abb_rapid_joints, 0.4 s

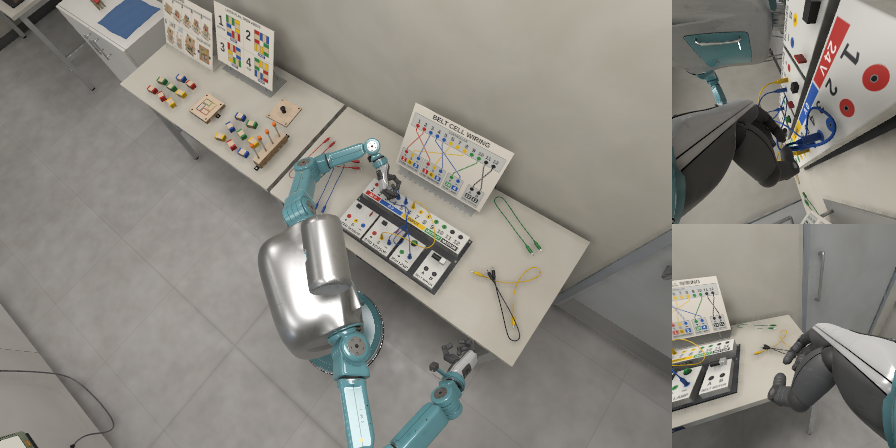R joints 70 111 -72 131 126 -27 18, 380 -321 1059, 6 71 -70, 100 -8 0, 9, tips 17 30 106, 18 64 108, 6 44 74. L joints 27 57 -15 90 117 -80 -141, 474 302 932, 61 -50 -62, 64 77 0, 3, tips 18 -33 105, 18 -59 106, 6 -43 73. Torso joints 299. Base. Camera 134 -380 2387, 3 41 -91, 93 -35 -13
T_ROB_R: MoveAbsJ [69.9,110.9,-72.0,130.6,125.6,-27.1,18.3], vmax, fine, tool0;
T_ROB_R: g_MoveTo 9.1;
T_ROB_R: Set_thumb [17.4,29.8,106.4];
T_ROB_R: Set_index [17.6,64.1,107.7];
T_ROB_R: Set_middle [6.3,43.7,74.4];
T_ROB_L: MoveAbsJ [26.9,56.9,-14.7,90.2,117.3,-80.5,-141.3], vmax, fine, tool0;
T_ROB_L: g_MoveTo 3.5;
T_ROB_L: Set_thumb [17.6,-32.6,104.7];
T_ROB_L: Set_index [18.5,-59.0,105.8];
T_ROB_L: Set_middle [6.3,-43.2,72.8];
Set_torso [298.9];
Set_base [0.0,0.0,0.0];

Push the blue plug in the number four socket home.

T_ROB_R: g_MoveTo 8.9;
T_ROB_R: Set_thumb [17.4,30.2,106.0];
T_ROB_R: Set_index [17.6,63.8,107.1];
T_ROB_R: Set_middle [5.5,43.8,74.2];
T_ROB_L: MoveAbsJ [27.1,54.5,-16.1,87.7,115.4,-80.1,-143.4], vmax, fine, tool0;
T_ROB_L: g_MoveTo 7.3;
T_ROB_L: Set_thumb [17.6,-30.8,106.7];
T_ROB_L: Set_index [17.5,-62.8,107.9];
T_ROB_L: Set_middle [6.6,-43.2,73.7];
